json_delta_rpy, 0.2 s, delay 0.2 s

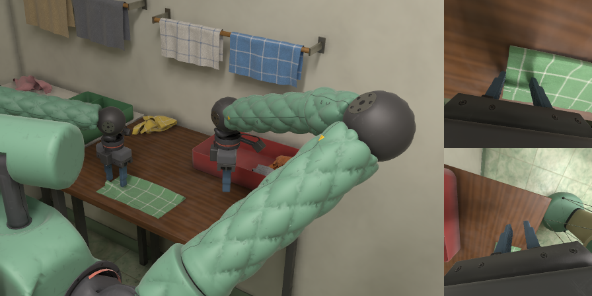R 622 -80 151, 0 0 -100, -86 -50 0, 25. L 609 333 20, 0 1 -100, 0 -100 -1, 50. Camera -357 -710 903, 73 48 -48, 56 -83 2

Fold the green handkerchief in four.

{"right": {"position": {"x": 0.0, "y": 0.1, "z": 0.0}}, "left": {"position": {"x": 0.0, "y": 0.5, "z": 0.0}}}
